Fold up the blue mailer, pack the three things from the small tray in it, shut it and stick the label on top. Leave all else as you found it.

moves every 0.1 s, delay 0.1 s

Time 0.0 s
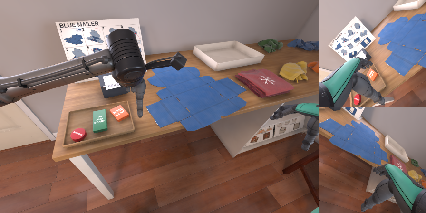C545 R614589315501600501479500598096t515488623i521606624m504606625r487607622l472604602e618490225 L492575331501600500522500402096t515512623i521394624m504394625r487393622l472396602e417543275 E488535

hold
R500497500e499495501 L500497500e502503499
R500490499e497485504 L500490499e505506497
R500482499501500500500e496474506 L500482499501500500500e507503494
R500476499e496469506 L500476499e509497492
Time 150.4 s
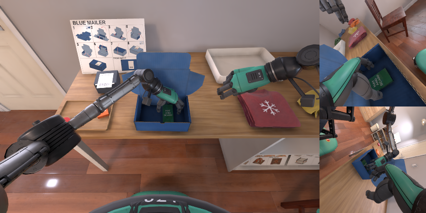C552 R571595337494591541401501484036t515521624i524572625m506572625r490540566l479539560e626563248 L517627345500600500400500502085t514503625i524403626m506403625r490460566l478461560e439579285 E500549

L479456498
L460468496
L444482495
L435493494
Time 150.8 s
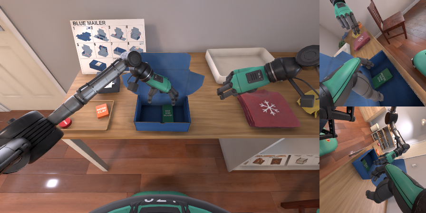C552 R571595337494591541401501484036t515521624i524572625m506572625r490540566l479539560e625563248 L502613344501600501400501503087t514504624i524402626m506402625r490460566l478461560e426577283 E500549

L432499494
L432499495
L432500495499499501500
L434500495500496501500
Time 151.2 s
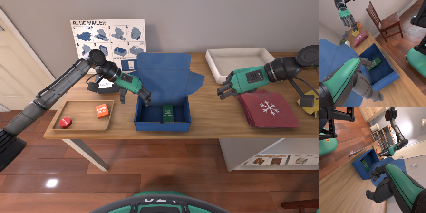C552 R571595337494591541401501484036t515521624i524572625m506572625r490540566l479539560e626563248 L473612342501600500400501502087t514504624i524402626m506402625r490460566l478461560e409575273 E500549

L446502498500487500500
L462503501500479500500e474492476
L476504503499475500500
L484504504499474500500
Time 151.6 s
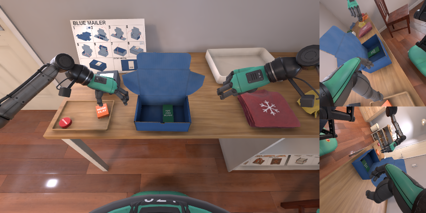C552 R571595337494591541401501484036t515521624i524572625m506572625r490540566l479539560e626563248 L455613342501600500403501475087t514504624i524402626m506402625r490460566l478461560e397571262 E500549

L488504504500474501500
L489504503501475501500
L490504503501475500500
L489505503500474500500
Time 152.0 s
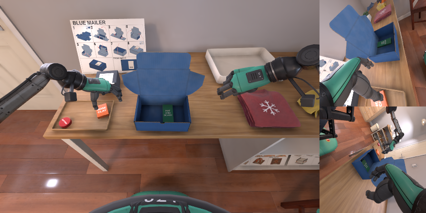C552 R571595337494591541401501484036t515521624i524572625m506572625r490540566l479539560e626563248 L450615343500600500420500440087t514504624i524402626m506402625r490460566l478461560e393570255 E500549

L489504504500474500500
L490504504500474500500
L489504504500474500500
L489504504500474500500
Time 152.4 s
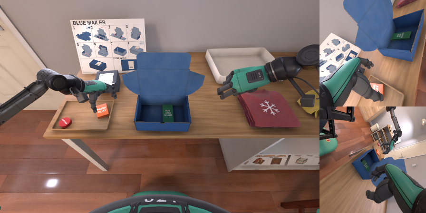C552 R571595337494591541401501484036t515521624i524572625m506572625r490540566l479539560e626563248 L445618345500600500449500414087t514504624i524402626m506402625r490460566l478461560e391569251 E500549

L490504504501474500500
L490505504501474500500
L489505504500475500500
L489504504500474500500
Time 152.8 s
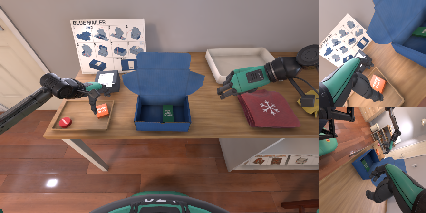C552 R571595337494591541401501484036t515521624i524572625m506572625r490540566l479539560e626563248 L440620347501600500485500401087t514504624i524402626m506402625r490460566l478461560e392573249 E500549

L489504503500474500500
L489504504500474501500
L489504504500474501500
L490504504500476500500
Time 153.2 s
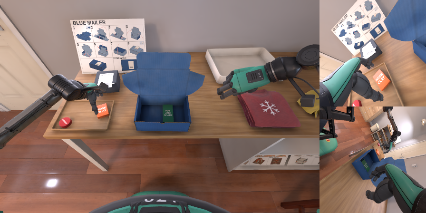C552 R571595337494591541401501484036t515521624i524572625m506572625r490540566l479539560e626563248 L435622349500600500524500403087t514504624i524402626m506402625r490460566l478461560e397578250 E500549

L494502502500485500500
hold
L500500500
hold
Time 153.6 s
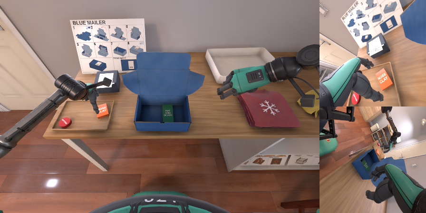C552 R571595337494591541401501484036t515521624i524572625m506572625r490540566l479539560e626563248 L434622349500600500537500407087t514504624i524402626m506402625r490460566l478461560e399580252 E500549

L500503501500500500500
L499517505500498500500
L499532510500496500500
L499536509500496500500
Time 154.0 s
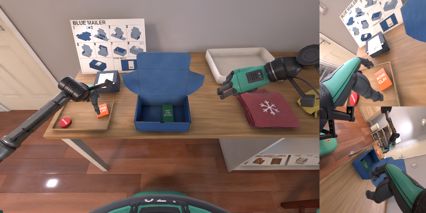C552 R571595337494591541401501484036t515521624i524572625m506572625r490540566l479539560e626563248 L434629352501600500540500408087t514504624i524402626m506402625r490460566l478461560e402583253 E500549

L499531506500497500500e509507503
L500525502
L500519500
L500511499
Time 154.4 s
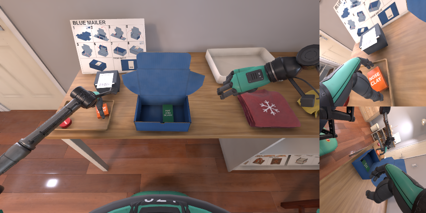C552 R571595337494591541401501484036t515521624i524572625m506572625r490540566l479539560e626563248 L433641353500600500542500409087t514504624i524402626m506402625r490460566l478461560e405585253 E500549

L500504500
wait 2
Lt501498500i500502500m500503500
Lt501496500i500504500m500505500
Lt500496500i500504500m500505500
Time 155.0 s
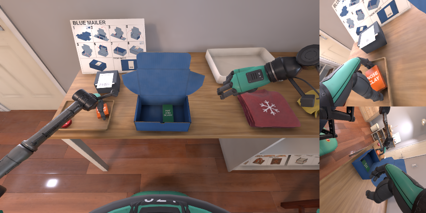C552 R571595337494591541401501484036t515521624i524572625m506572625r490540566l479539560e626563248 L433642353501600500542500409083t515503625i524405626m506404625r490460566l478461560e406586253 E500549

Lt500496500i500504500m500505500
Lt500496500i500504500m500505500
Lt500496500i500504500m500505500
Lt500496500i500504500m500505500
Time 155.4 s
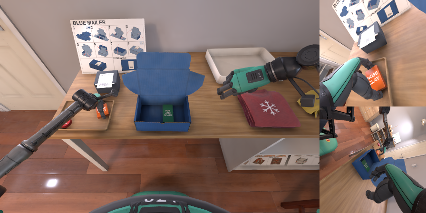C552 R571595337494591541401501484036t515521624i524572625m506572625r490540566l479539560e626563248 L433642353500600500542500409073t515498624i524410625m506410625r490460566l478461560e406586253 E500549

Lt500501500i500504500m500500501
Lt500499500i500499500m500501500
Lt500494500i500501500m500502500l501499499
Lt500488500i500503500m500504499r500500497l501499498
Lt500487500i500506500m500506499l501499497
hold
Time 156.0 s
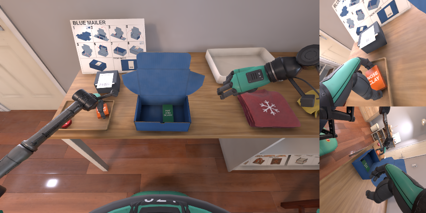C552 R571595337494591541401501484036t515521624i524572625m506572625r490540566l479539560e626563248 L433642353500600500542500409071t515496624i524410625m506410625r490460564l479461558e406586253 E500549

Lt500488500i499507500m500508499r500500497l501500498
Ll501500498
Lr500500497l500500498
hold
L500496500m500507500r500499497l500500498
L500481500
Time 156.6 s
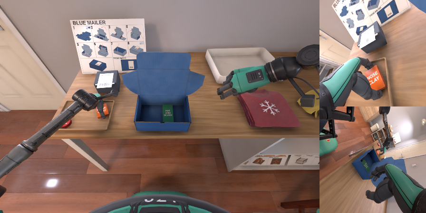C552 R571595337494591541401501484036t515521624i524572625m506572625r490540566l479539560e626563248 L433642353501600500542500409070t515496624i523411625m506411625r490460560l479460555e405586253 E500549

L501464500500501500500i500506500r500499497l500499498
L504456498500507500500
L506457496500515500500
L510467494500523500500r500499499l500499499
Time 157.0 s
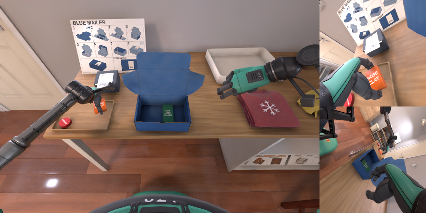C552 R571595337494591541401501484036t515521624i524572625m506572625r490540566l479539560e626563248 L434627352500600500535500406070t515496624i524412625m506411625r490459557l478459552e400581253 E500549

L513480492500528500500
L514489491499531500500
L514492492499532500500t501487500r500498499l500499499
L514493492500532499500
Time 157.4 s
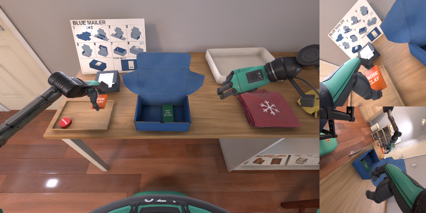C552 R571595337494591541401501484036t515521624i524572625m506572625r490540566l479539560e626563248 L440619349500600500494500400070t515497624i524412625m506411625r490458556l478459552e394574251 E500549

L514494492500531499500
L514494491500531499500
L514493492500531499500
L513493492500531500500
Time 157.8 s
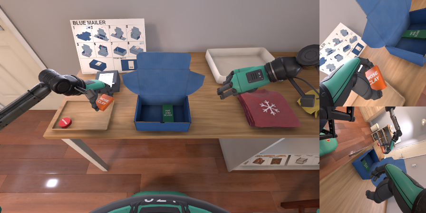C552 R571595337494591541401501484036t515521624i524572625m506572625r490540566l479539560e626563248 L446616345500600500449500414070t515496624i524412625m506411625r490457556l478458551e391569252 E500549

L514494492499531500500
L517494492499531500500
L522493494500531500500
L536495497500528499500
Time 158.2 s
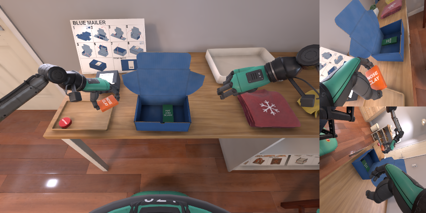C552 R571595337494591541401501484036t515521624i524572625m506572625r490540566l479539560e626563248 L453613342500600500416500446070t515496624i524412625m506411625r490457556l478458551e394570258 E500549

L550497500500523499500
L559499503500518500500
L562500506500514500500
L563500507500512500500
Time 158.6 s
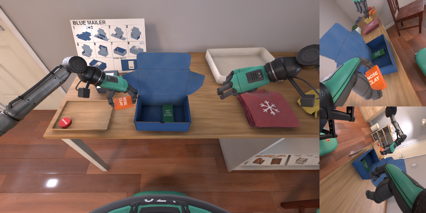C552 R571595337495591541401501484036t515521624i524572625m506572625r490540566l479539560e626563248 L475612342500600500403500476070t515496624i524412625m506411625r490457556l478458551e408575271 E500549

L563500506500511500500
L563500506500511500500
L560502506501511499500
L551513505501510499500
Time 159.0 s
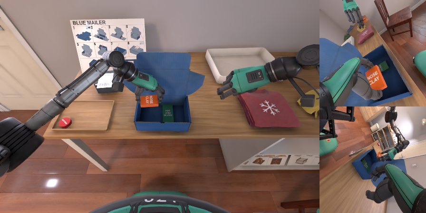C552 R571595337495591541401501484036t515521624i524572625m506572625r490540566l479539560e626563248 L502613345500600499400500494070t515496624i524411625m506411625r490457556l478458551e428576284 E500549

L539525504501507500500
L522535502500504500500e523503503
L507540501
L499537500
